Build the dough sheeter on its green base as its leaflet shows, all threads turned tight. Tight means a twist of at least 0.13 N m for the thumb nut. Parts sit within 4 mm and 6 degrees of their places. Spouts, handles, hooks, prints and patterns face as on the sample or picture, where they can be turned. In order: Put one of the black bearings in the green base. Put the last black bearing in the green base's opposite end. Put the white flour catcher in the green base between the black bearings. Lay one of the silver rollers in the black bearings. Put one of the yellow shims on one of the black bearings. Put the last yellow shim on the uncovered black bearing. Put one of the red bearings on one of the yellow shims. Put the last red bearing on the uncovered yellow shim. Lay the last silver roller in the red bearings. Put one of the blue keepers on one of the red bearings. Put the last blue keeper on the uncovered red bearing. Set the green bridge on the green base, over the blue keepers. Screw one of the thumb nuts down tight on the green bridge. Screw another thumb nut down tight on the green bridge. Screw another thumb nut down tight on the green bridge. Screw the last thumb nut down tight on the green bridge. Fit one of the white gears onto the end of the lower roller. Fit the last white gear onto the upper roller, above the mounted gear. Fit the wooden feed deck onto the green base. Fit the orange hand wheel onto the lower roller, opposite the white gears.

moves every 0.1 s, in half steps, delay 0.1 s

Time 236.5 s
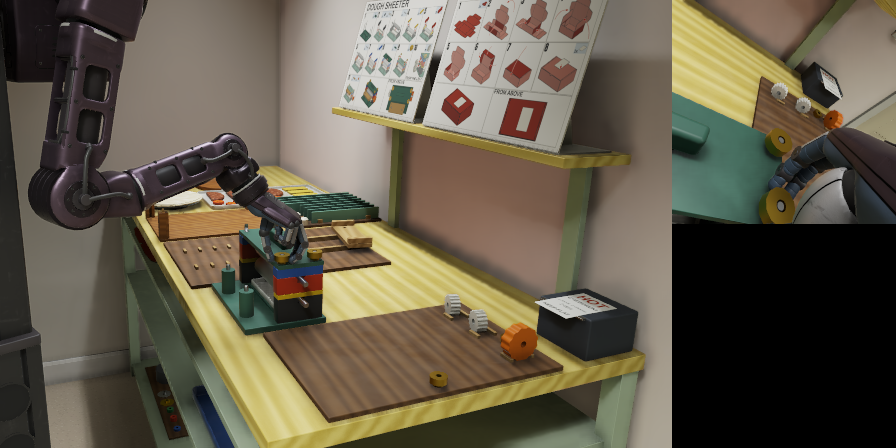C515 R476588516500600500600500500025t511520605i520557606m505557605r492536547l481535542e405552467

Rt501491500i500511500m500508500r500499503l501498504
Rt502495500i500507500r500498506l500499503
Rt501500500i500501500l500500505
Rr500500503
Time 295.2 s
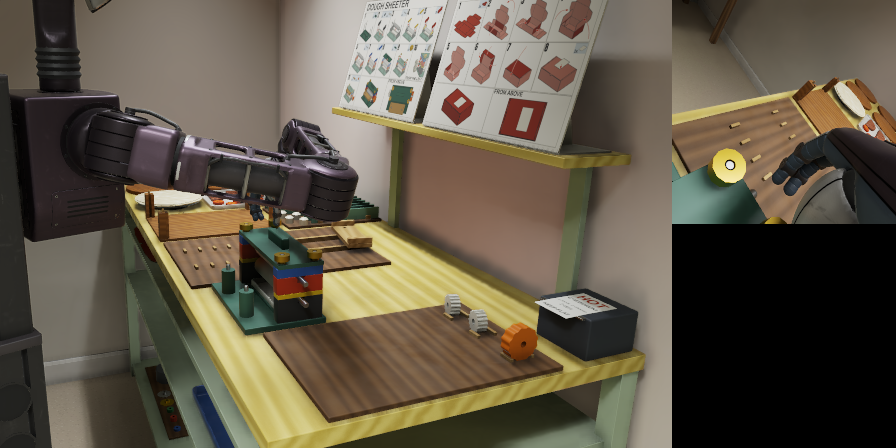C515 R461586573501600500430500571045t514506605i520564606m505563606r492534555l482532550e493553495

R490500545t499512499
R514500542t496509499
R534500525t495504500
R538500502t497498500
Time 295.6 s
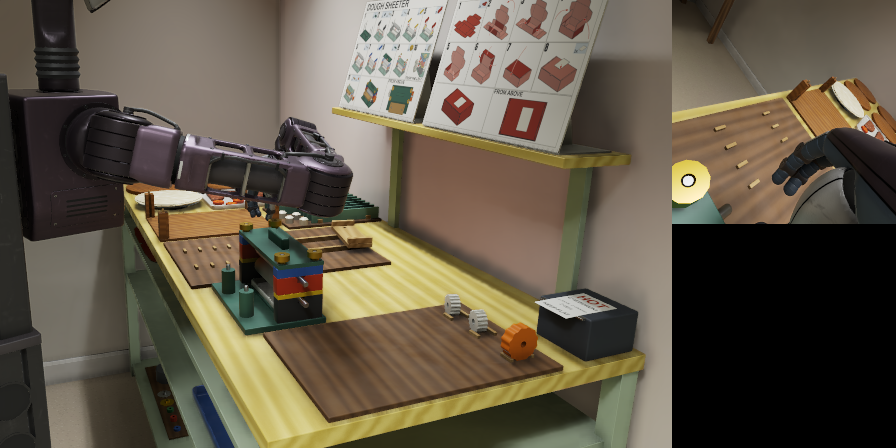C515 R461586581500600500430500571032t515519604i520564606m505563606r492534555l482532550e492554502

R531498477t498496500e507492474
R513498464
R492498464
R475500470t502498501
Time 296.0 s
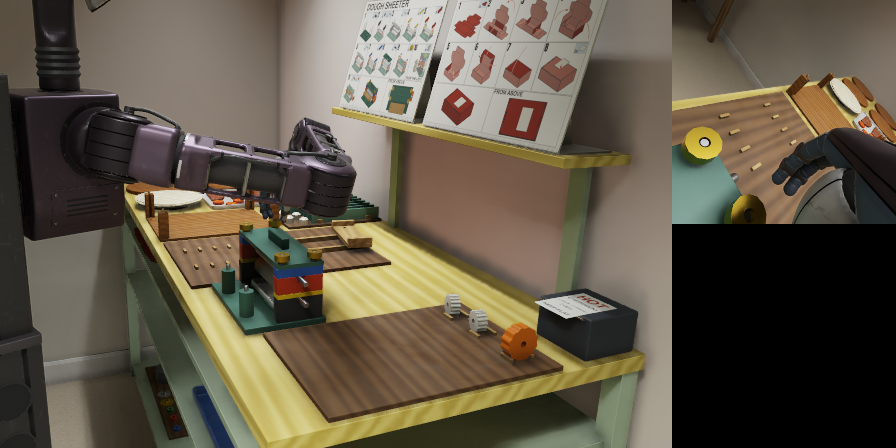C515 R467586577501600500430500571035t510516604i520564606m505563606r492534555l482532550e493553498

R465500482
R459500498t506503501
R459500517t506507500
R471500533t504511500
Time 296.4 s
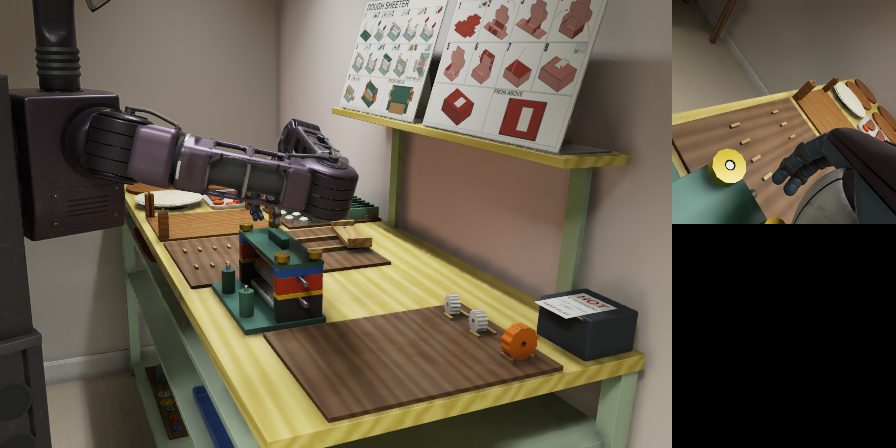C515 R461586573501600500430500571045t514506605i520564606m505563606r492534555l482532550e493553495

R490500545t499513499
R514500542t496510499
R536502526t495505499
R540500500t497498500
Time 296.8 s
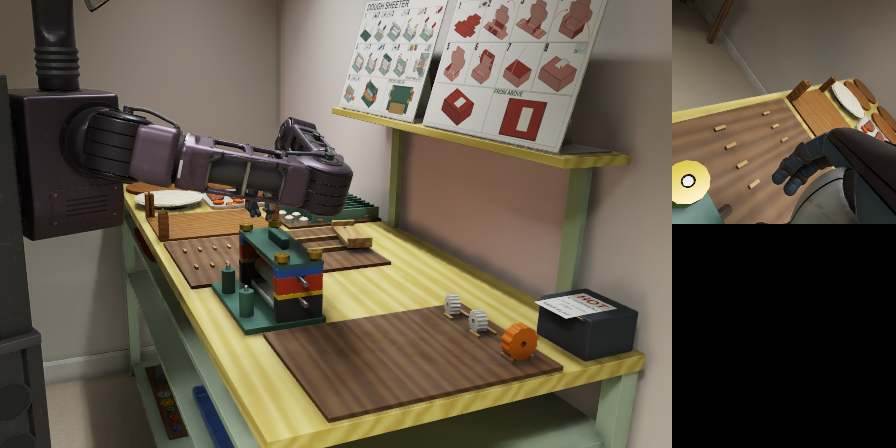C515 R461586581500600500430500571032t515519604i520564606m505563606r492534555l482532550e492553502

R531498477t498496500
R512498465
R492500464
R475500470t502498501
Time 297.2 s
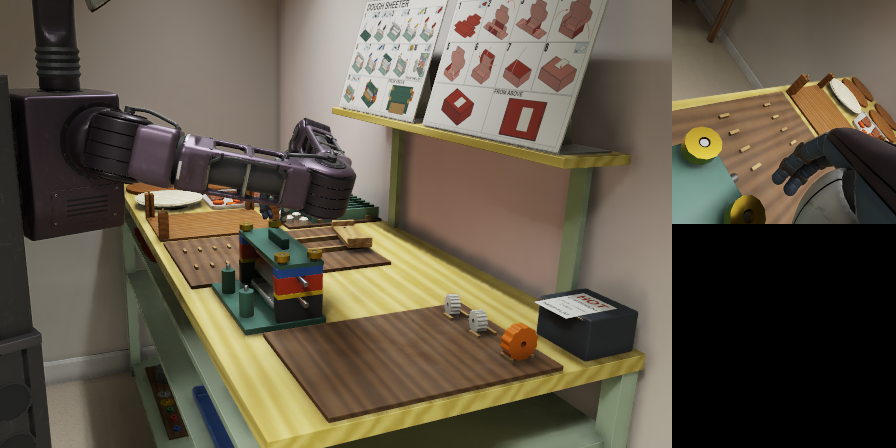C515 R467586577501600501430500571035t510516604i520564606m505563606r492534555l482532550e493553498

R463500481t505499501
R460500497e500494506
R460500515t507508500
R471498533t504511499
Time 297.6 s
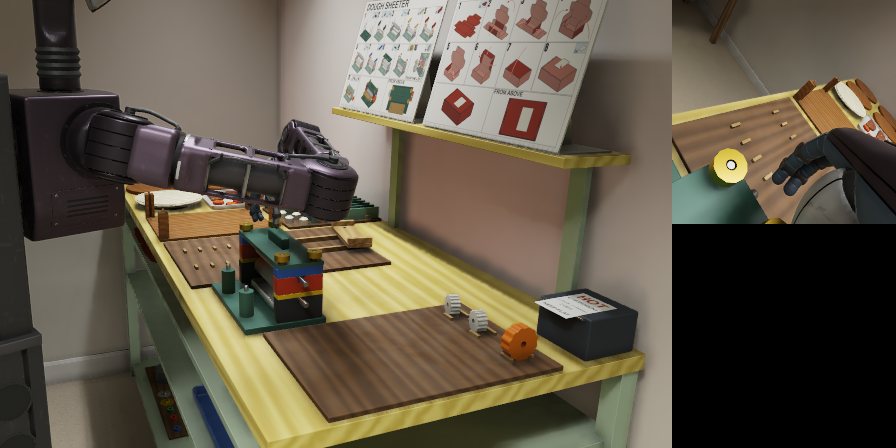C515 R461587573501600500430501571045t514506605i520564606m505563606r492534555l482532550e493553495

R490500545t500512499
R514500542t497509499
R536500526t496503500
R538498502t497498500
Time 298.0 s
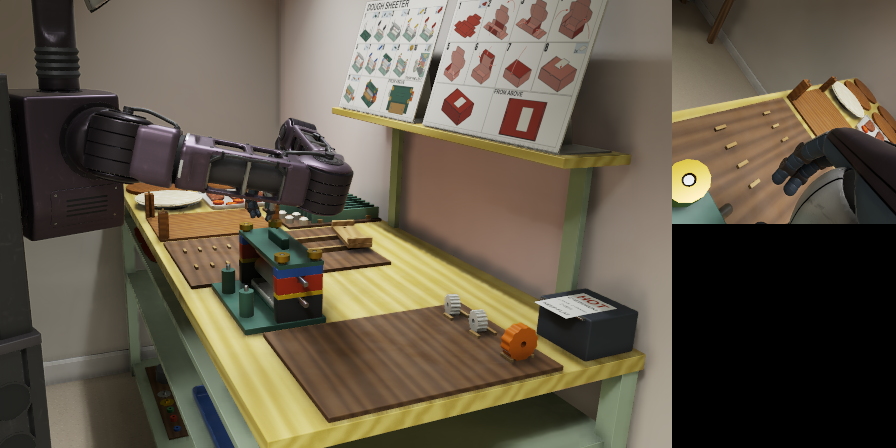C515 R461587581500600500430500571032t516519604i520564606m505563606r492534555l482532550e492553502

R531498477t498496500
R515500468
R500500470t499498500
R494502473
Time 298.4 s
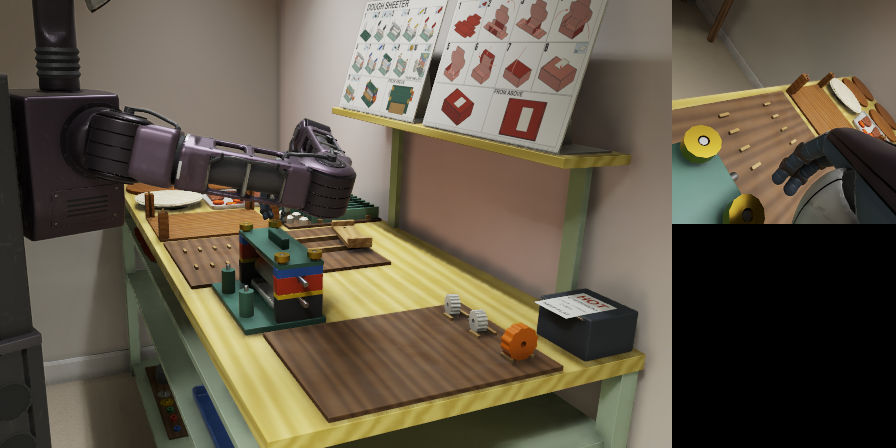C515 R467587577501600500430500571035t511517604i520564606m505563606r492534555l482532550e493553498

R497508470t503498501
R500510473
hold
Rt500501500
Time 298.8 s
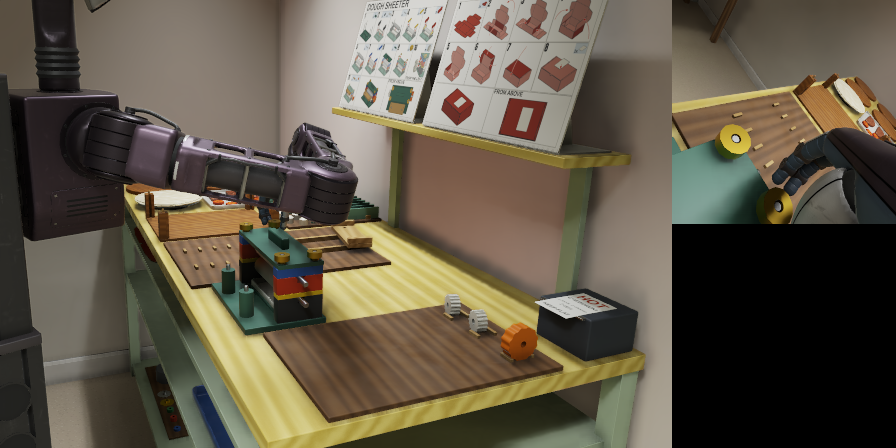C515 R467588572501600500430500571037t513514605i520564606m505563606r492534555l482532550e493554493

hold
hold
R495496503
R491494508
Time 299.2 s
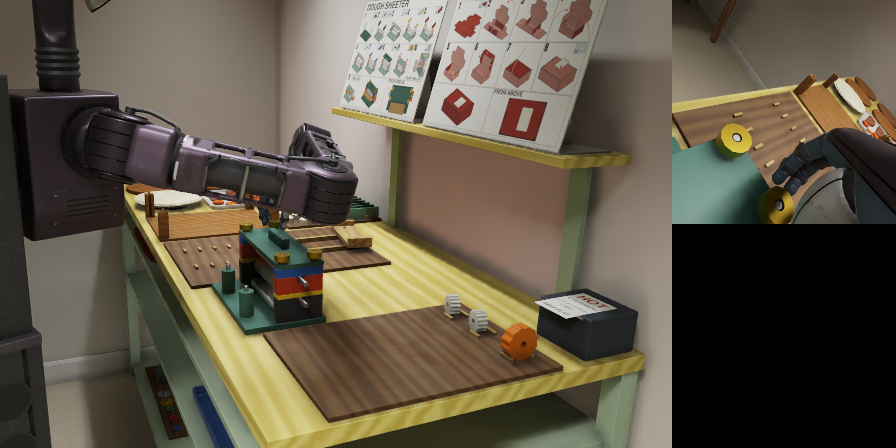C515 R467588572501600500430500571037t513515605i520564606m505563606r492534555l482532550e493554492

R488492511
R486492509
R476494506
R465496504500500500500
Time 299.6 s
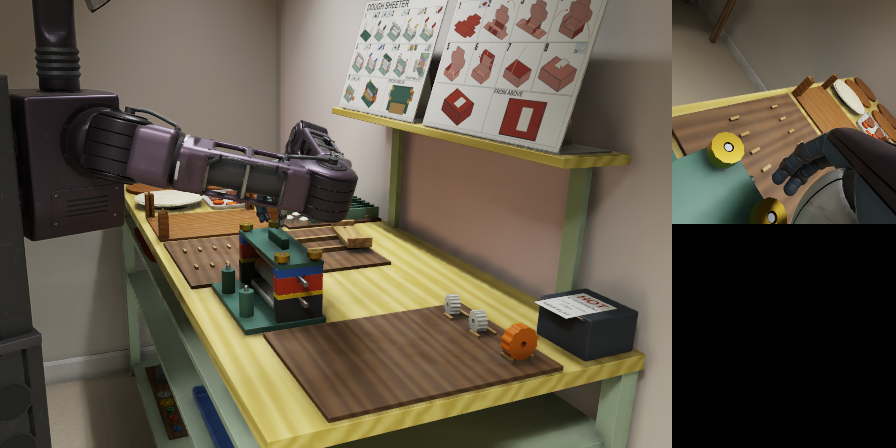C515 R465587573501600500430500571040t512511605i520564606m505563606r492534555l482532550e493554494

R461496511t501507499
R463498524t501511499
R481498539t499514499
R503498545t496512499
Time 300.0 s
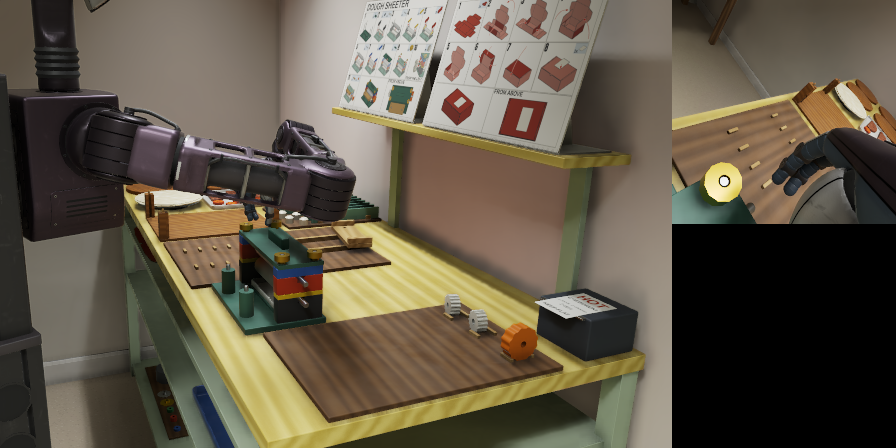C515 R459587576500600500430500571040t518511605i520564606m505563606r492534555l482532550e493554498

R526500534t494507499
R539500513t498499500
R536498486t499496501e506492481
R524500470t500495501
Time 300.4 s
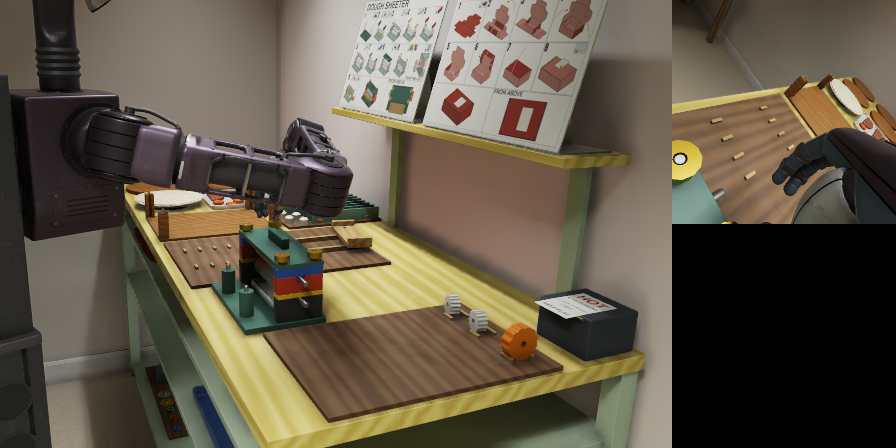C515 R465587581500600500430500571032t512519604i520564606m505563606r492534555l482532550e492554503

R505500467
R494500471
R495504472t503498500
R500508473
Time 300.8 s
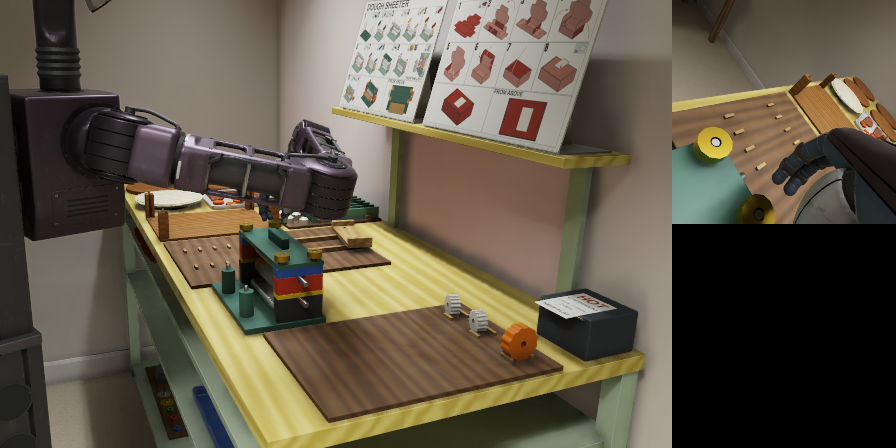C515 R467587575501600500430500571037t509514604i520564606m505563606r492534555l482532550e493553496

R500506482t505501500
R500502494t501501500
hold
hold
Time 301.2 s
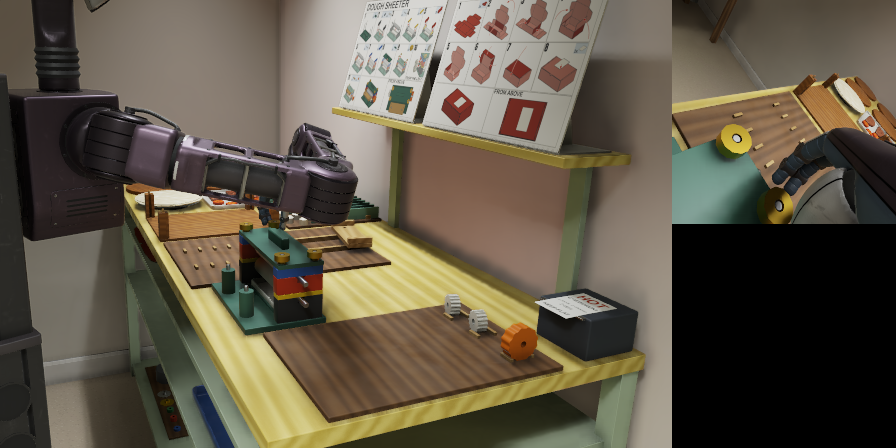C515 R467588572500600500430500571036t514515605i520564606m505563606r492534555l482532550e493554492

R497500500t499505500i500494500m500494500
R499500499
Rt500505500i500493500m500494500
R497500500499502501500t500504500i500493500m500494500
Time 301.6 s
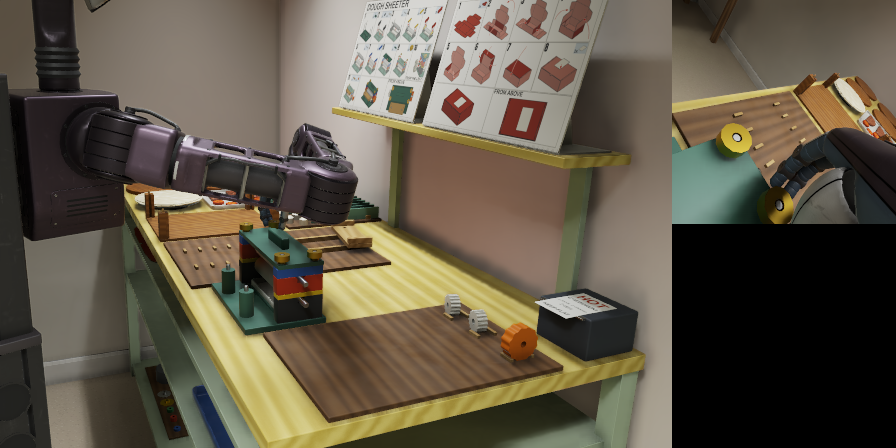C515 R467588572500600500430500571027t513519605i520559606m505558606r492534555l482532550e493554492

R497500500499516501500t500504500i500493500m500494500
R497500500500530500500t500500499i500497499m500499499
R497500500501536499500t501511498i499494498m500496498l500500499
R497500500500538500500t503521493i498490496m499491495r500500498l501500498
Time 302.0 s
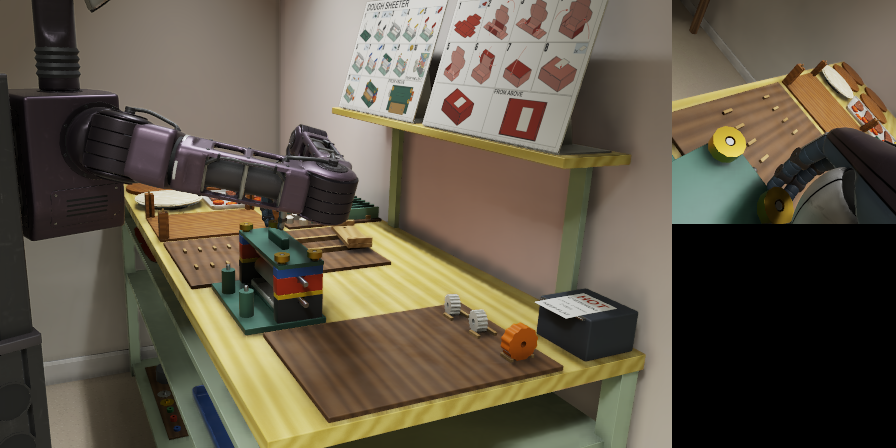C515 R467589572500600500441500581023t512519604i520555606m505556606r492534555l482532550e494554491

R500498500500538500500t503524492i498489496m499489495
R499498501500538500500t503518494i498491497m500490496r500500498l501501498
R499498501500540500500r500500498l501500498
R499498501500542500500t504520494i498490497m500490496r500500498
